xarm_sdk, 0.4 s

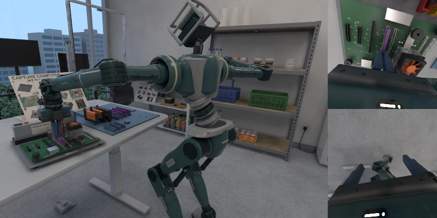R 140 -498 167, 1 1 -100, -91 -42 -1, 110. L 216 668 68, 1 1 -100, 11 -99 -1, 6. Base. Camera -645 826 413, 72 -64 -28, -66 -75 3
right.set_servo_cartesian([140.4, -497.9, 167.4, -179.2, 0.1, -65.2])
right.set_gripper_position(850)
left.set_servo_cartesian([215.7, 667.9, 68.4, -179.6, -0.5, 6.6])
left.set_gripper_position(45)
base.move(0.0, 0.0, 0.0)

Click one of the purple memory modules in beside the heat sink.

right.set_servo_cartesian([140.4, -498.0, 167.3, -179.2, 0.1, -65.2])
left.set_gripper_position(153)
